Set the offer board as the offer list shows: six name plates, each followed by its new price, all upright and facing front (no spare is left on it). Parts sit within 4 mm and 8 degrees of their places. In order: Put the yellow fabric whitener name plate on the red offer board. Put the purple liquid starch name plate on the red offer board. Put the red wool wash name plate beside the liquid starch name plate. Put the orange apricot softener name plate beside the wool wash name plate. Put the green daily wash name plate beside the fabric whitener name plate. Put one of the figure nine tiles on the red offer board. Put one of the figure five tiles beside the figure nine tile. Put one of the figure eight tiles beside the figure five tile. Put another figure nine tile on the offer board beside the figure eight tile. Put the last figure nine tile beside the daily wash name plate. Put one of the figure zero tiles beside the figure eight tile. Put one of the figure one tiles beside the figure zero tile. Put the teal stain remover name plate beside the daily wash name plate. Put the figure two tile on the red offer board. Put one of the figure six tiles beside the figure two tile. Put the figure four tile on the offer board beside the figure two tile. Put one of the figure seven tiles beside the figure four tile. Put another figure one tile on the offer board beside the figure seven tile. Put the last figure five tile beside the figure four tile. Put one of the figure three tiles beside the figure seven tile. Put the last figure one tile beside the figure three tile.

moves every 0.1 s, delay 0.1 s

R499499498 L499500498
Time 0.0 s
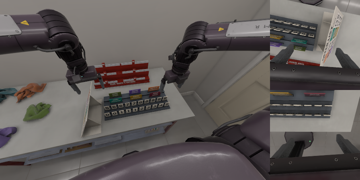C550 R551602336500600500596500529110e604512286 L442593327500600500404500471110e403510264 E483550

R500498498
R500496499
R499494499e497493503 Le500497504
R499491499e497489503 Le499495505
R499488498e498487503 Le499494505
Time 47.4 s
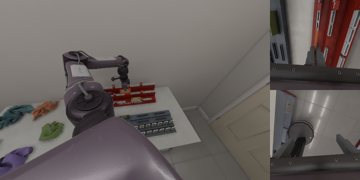C547 R615603209500600500554500416110e582513144 L475654394500600500487500599003e432555342 E557546

L453486518e491501493
L453486518e494502495
L453485518e497501498
L453485518e500499501
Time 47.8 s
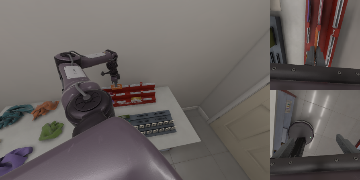C547 R615603209500600500554500416110e582513144 L454647403501600500487500599003e427555338 E557546

L454487518500501501500e507500505
L458490516
L464495514
L473502510
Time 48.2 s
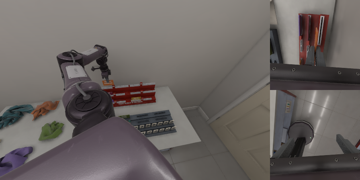C547 R615603209500600500554500416110e583513144 L436643410500600499487501599003e429555340 E557546

L482507506501500500500
L491508502
L496506499
L499502498
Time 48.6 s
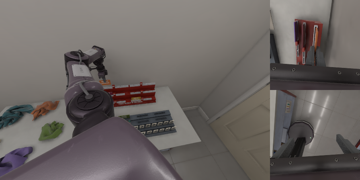C547 R615603209500600500554500416110e582513144 L428646414500600500488500599003e433555343 E557546

L500500498
hold
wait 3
L500498498
L501498497
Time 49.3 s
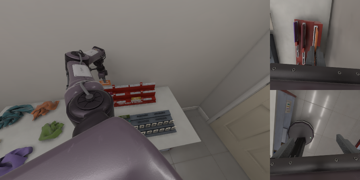C547 R615603209500600500554500416110e582513144 L428647414500600500487500599003e433556343 E557546

hold
hold
hold
L501503498
